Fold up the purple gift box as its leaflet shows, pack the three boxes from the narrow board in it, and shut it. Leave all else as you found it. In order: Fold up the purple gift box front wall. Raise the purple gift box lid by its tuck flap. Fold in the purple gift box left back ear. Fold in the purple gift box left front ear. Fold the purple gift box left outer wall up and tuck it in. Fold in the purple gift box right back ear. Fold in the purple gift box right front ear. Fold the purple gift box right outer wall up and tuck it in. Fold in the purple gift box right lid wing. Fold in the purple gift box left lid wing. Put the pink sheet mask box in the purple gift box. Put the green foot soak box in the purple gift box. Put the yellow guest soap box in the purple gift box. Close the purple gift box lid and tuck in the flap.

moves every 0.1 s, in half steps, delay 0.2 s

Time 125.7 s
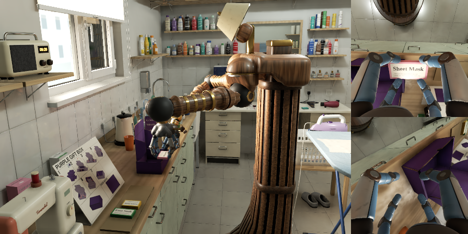C514 R476676738463575446411455497078t500451679i550500679m500549679r451500679e567580845 L479657671500600499559500419077t500549678i547502678m497452678r451497678e476573572

L490512604
L462512572m512515495
L433516541e492510537
L413518520e496504518
L412518510e498510514
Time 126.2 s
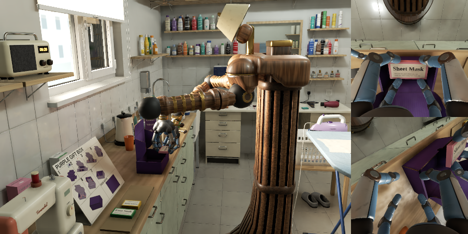C514 R476676738463575446411455497078t500451679i550500679m500549679r451500679e567580845 L475661699500600499557499418077t500549678i547502678m498452678r451497678e468577597

L443510504e499508508
L478502498
hold
hold
hold
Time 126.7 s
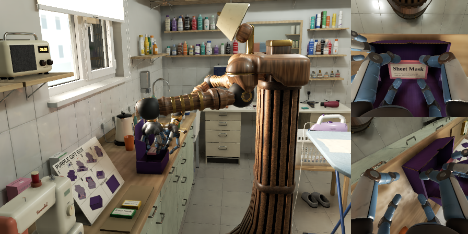C514 R476676738463575446411454497078t500451679i550500679m500549679r451500679e567580845 L460664702500600500557500418077t500549678i548502678m498452678r451497678e467578599

Ri492493498
L500500496
L501500494
hold
hold
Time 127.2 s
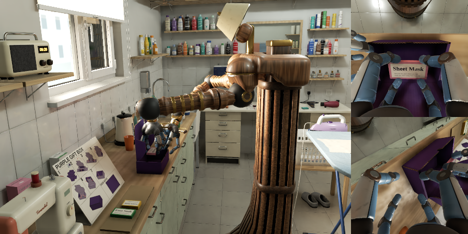C514 R476676738463575446411454497078t500451679i549500679m500549679r451500679e567580845 L460664701500600500558500418077t500549678i548502678m498452678r451497678e467578598

hold
Ri492494499 L500538498t499485494i483487494m513519493r519514493
L500576498t499476490i471488488m512531487r531513487
L500584498t499473488i467488485m512536484r535514484e505550509
L500572496t499474489i467487485r535514484e505538507
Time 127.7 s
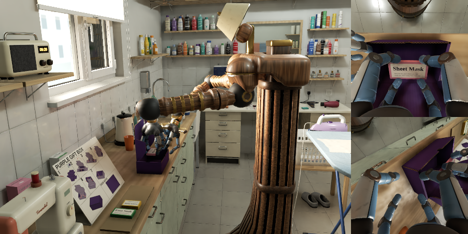C514 R476676738463575446411454497078t500451679i549500678m500549679r451500679e567580845 L460670701500600500558500418076t500548678i547502678m498452678r451497678e468583599

L502560496t499474489m513535484r535515484e503528508
L502546498t499474489e503526506
L502524498
L500506498t499480493i474494490m505528489r529508489
Lt500493498i491496498m504510498r510504498
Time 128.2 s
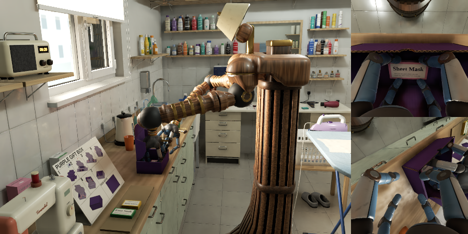C514 R476676738463575446411454497078t500451679i549500679m500549679r451500679e567580845 L460687701500600500558500418075t500547678i546502677m497453678r452497677e469590600

Lt500501500i501500500m500499500r500501500
Lt500501500i501499500m501499500r499501500
Lt500501500i502499500m501499500r499501500
Lt500501499i502498500m501498500r499501499
Lt500505500i506498501m502494500r495502500
Lt500512500i513497501m503488500r488504500
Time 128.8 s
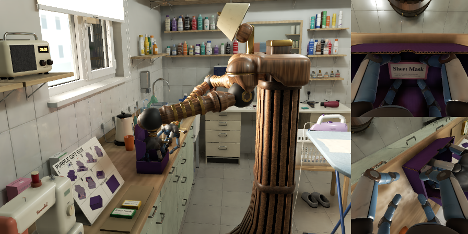C514 R476676738463575446411454497078t500451679i549500679m500549679r451500679e567580845 L460687701500600500558500418081t500550678i549504678m496450678r449495678e469590600

Lt500513501i514496501m504486501r487505501
Lt500511501r493503501
Lt500507500i507498500m501496500
Lt500502500i502500500m500499500
Lt500494499i493501499m500508499r507500499
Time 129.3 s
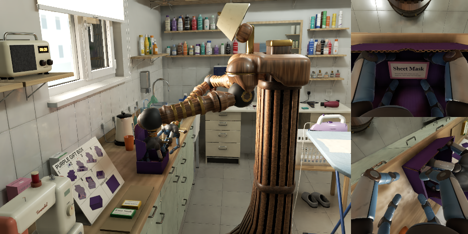C514 R476676738463575446411454497078t500451679i549500679m500549679r451500679e567580845 L460687701500600500557500418109t500566679i564499678m500436679r438500679e469590600

Lt500485498i480501497m500519497r518500497
Lt500478495i469501492m500530492r529500492
Ri493493500 Lt500503501i505500501m500494501r494500501
Lt500509502i513498503m501486503r486501503
Lt500510502i516497503m503484503r483502503
Li509499501m501492501r492501501
